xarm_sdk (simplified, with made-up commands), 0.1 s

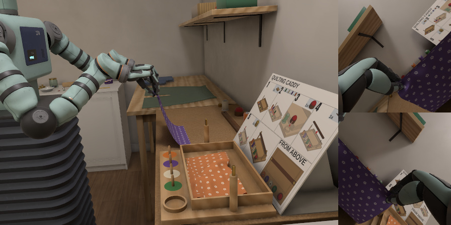R 513 -81 222, 47 6 -88, 88 11 47, 0, tips 12 32 106, 18 43 106, 3 43 107. L 511 122 221, 47 2 -88, -88 -4 -47, 0, tips 13 -33 105, 18 -42 106, 4 -40 105. Base. Camera 548 -1031 424, 1 96 -29, 100 -3 -7
right.set_servo_cartesian([512.9, -80.7, 221.7, 152.0, -0.1, 97.3])
right.set_gripper_position(0)
right.move_thumb(12.3, 31.5, 105.9)
right.move_index(18.0, 42.9, 105.8)
right.move_middle(3.4, 43.5, 107.0)
left.set_servo_cartesian([511.3, 122.4, 221.0, -151.9, -0.1, -87.7])
left.set_gripper_position(0)
left.move_thumb(13.4, -32.5, 104.7)
left.move_index(17.6, -42.4, 105.6)
left.move_middle(4.0, -40.3, 105.1)
base.move(0.0, 0.0, 0.0)

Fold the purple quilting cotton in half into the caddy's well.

right.set_servo_cartesian([512.7, -80.6, 271.8, 157.0, -0.1, 97.3])
right.move_thumb(13.2, 41.6, 102.7)
right.move_index(17.7, 37.0, 103.8)
right.move_middle(3.3, 39.2, 104.6)
left.set_servo_cartesian([510.7, 121.8, 271.3, -156.9, 0.1, -87.7])
left.move_thumb(14.2, -45.1, 100.1)
left.move_index(16.5, -33.7, 102.0)
left.move_middle(4.1, -37.1, 103.4)
base.move(-0.1, 0.1, 0.0)
